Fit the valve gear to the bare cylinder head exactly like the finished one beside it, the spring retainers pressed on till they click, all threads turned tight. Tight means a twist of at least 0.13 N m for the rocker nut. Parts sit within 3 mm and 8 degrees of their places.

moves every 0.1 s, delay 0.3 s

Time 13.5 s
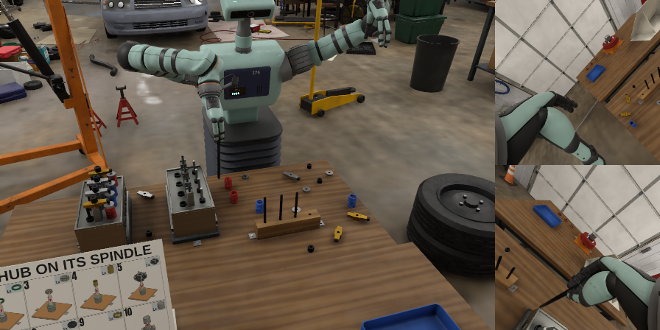C532 R476623483500600500513500401000t513534604i521546606m505542605e408584545 L597573548500600500475500597081t513510603i518411604m503410605e618577621

R468499499500505500500
R479502500500504500500 L500499501
R488503500
R494502500500501501500
hold
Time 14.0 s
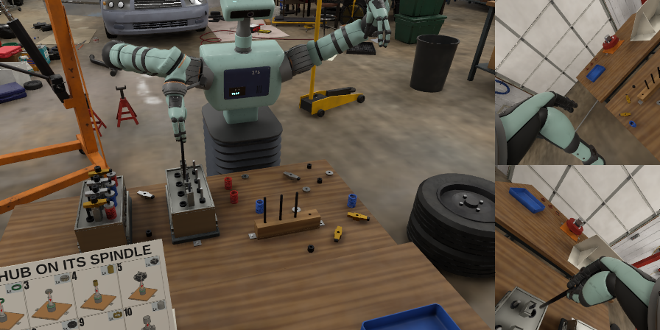C532 R452622481501600500501500400000t513534604i521546606m505542605e394585554 L597573548500600500475500597081t513510603i518411604m503410605e618577621

hold
R500498502
hold
hold
hold
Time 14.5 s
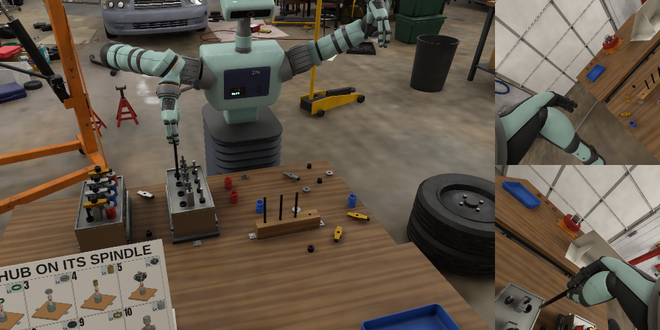C532 R449624481500600500499500400000t513534604i521546606m505542605e393586555 L597574548500600500475500597081t513510603i518411604m503410605e618577621

hold
hold
hold
R501498501
hold
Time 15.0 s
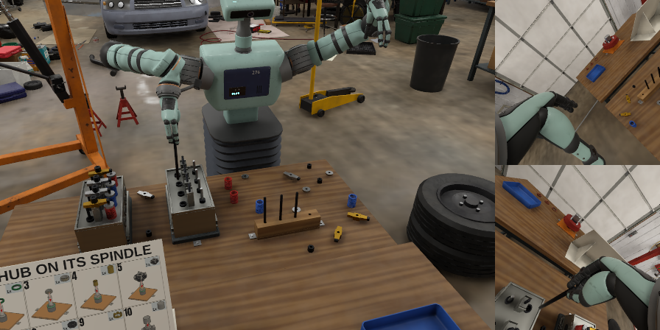C532 R449624481500600500499500400000t513534604i521546606m505542605e393586555 L597573548500600500475500597081t513510603i518411604m503410605e618577621

hold
R500499501
hold
hold
R501498500
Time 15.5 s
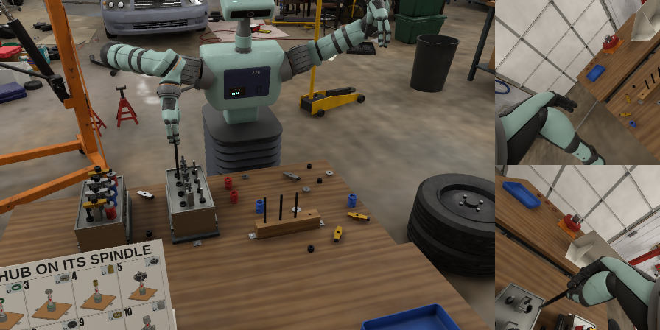C532 R449624481500600500499500400000t513534604i521546606m505542605e393586555 L597573548500600500475500597081t513510603i518411604m503410605e618577621

R502498499
R503498498
R503499498
hold
hold
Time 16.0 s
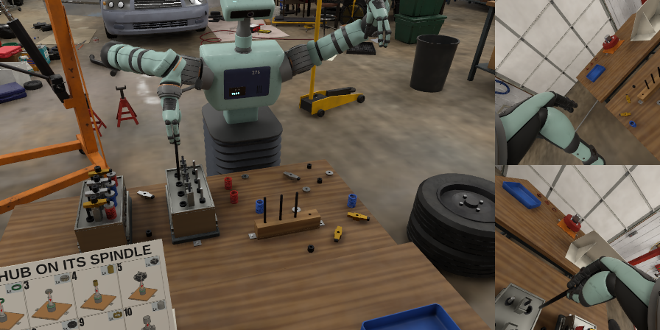C532 R450624481500600500499500400000t513534604i521546606m505542605e394586554 L597573548500600500475500597081t513510603i518411604m503410605e618577621

hold
R500520501
R501541501
R500539501
R500528500
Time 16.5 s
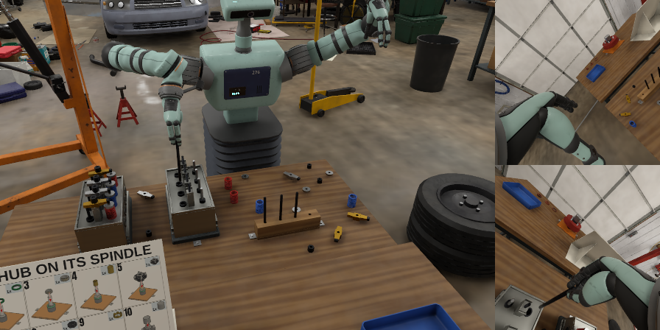C532 R450624480500600500499500400000t513534604i521546606m505542605e395586553 L597573548500600500475500597081t513510603i518411604m503410605e618577621

R500521501
R500518502
R497521504
R494526505
R495530503
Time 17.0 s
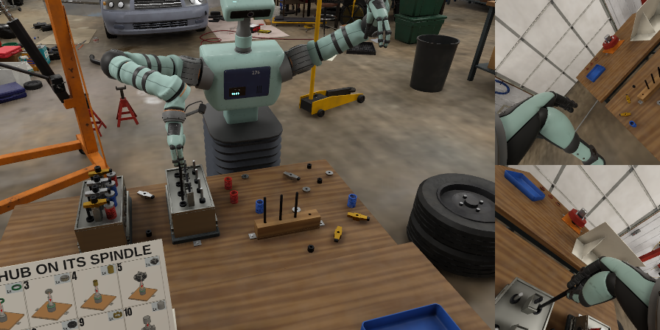C532 R451642479500600500499500400000t513534604i521546606m505542605e393592551 L597574548500600500475500597081t513510603i518411604m503410605e618577621

R497532501
R499530501
R500525502
R500518502
R500512501
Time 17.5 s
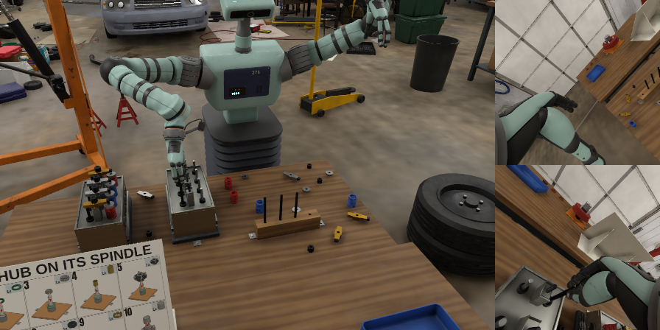C532 R449658480500600500499500400000t513534604i521546606m505542605e392598550 L597573548500600500475500597081t513510603i518411604m503410605e618577621

R500506501
R500502501
hold
hold
hold
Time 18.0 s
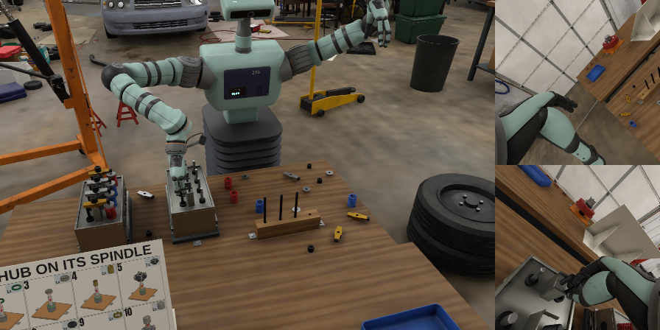C532 R449668481500600500499500400000t513534604i521546606m505542605e393602549 L597573548500600500475500597081t513510603i518411604m503410605e618577621

Rt500503499i499497499m500500499
Rt500498499i499502499m500505500
Rt500492500i500506499m500511500
Rt500491501i500508500m500512501
Rt500492501i500507500m500511501
Rm500505500
